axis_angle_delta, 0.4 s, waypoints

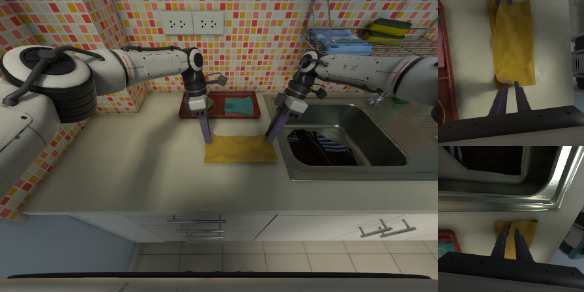R 547 -187 37, -22 29 -93, -97 5 25, 20. L 549 42 35, -24 -16 -96, -97 -5 25, 20. Base. Head 0 50. Camera 147 0 469, 64 0 -77, 0 -100 0

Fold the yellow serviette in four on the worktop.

right position: 2.2 -0.5 4.0; rotation: 0.39 -0.92 -0.01 3.9
left position: 2.0 -0.7 4.0; rotation: -0.01 -1.00 0.00 3.4
base: 0.0 0.0 0.0
head: 0.0 -0.1
